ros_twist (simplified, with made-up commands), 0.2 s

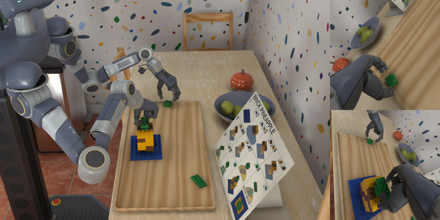R 425 -6 875, -2 4 -100, 68 73 1, 16, tips 17 25 107, 17 67 108, 6 45 63, -10 42 56, -22 41 51. L 517 321 790, 0 0 -100, -91 42 0, 51, tips 15 -14 124, 24 -79 125, 6 -79 125, -10 -40 66, -21 -39 60. Base. Camera 512 -1270 1734, 0 84 -54, 100 -1 -2

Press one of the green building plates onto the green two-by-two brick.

right_twist: {linear: {x: 0.003, y: -0.001, z: -0.004}, angular: {x: 0.02, y: 0.06, z: -0.01}}
right_gripper: {position: 0.001}
right_thumb: {thumb_x: 0.000, thumb_y: 0.000, thumb_z: 0.000}
right_index: {index_x: 0.000, index_y: 0.000, index_z: 0.000}
right_middle: {middle_x: 0.000, middle_y: 0.000, middle_z: 0.000}
right_ring: {ring_x: 0.000, ring_y: 0.000, ring_z: 0.000}
right_little: {little_x: 0.000, little_y: 0.000, little_z: 0.000}
left_twist: {linear: {x: -0.001, y: -0.002, z: 0.001}, angular: {x: 0.00, y: 0.00, z: 0.00}}
left_gripper: {position: 0.050}
left_thumb: {thumb_x: 0.000, thumb_y: 0.000, thumb_z: 0.000}
left_index: {index_x: 0.000, index_y: 0.000, index_z: 0.000}
left_middle: {middle_x: 0.000, middle_y: 0.000, middle_z: 0.000}
left_ring: {ring_x: 0.000, ring_y: 0.000, ring_z: 0.000}
left_little: {little_x: 0.000, little_y: 0.000, little_z: 0.000}
cmd_vel: {linear: {x: 0.000, y: 0.000}, angular: {z: 0.00}}
